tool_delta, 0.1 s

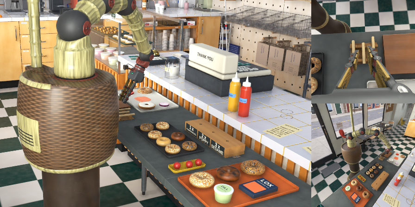R -150 729 2174, -42 88 -21, -45 0 89, 26. Base. Camera 1674, 1 33 95, 100 -4 0

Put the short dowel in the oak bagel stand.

R498500508 B500500500
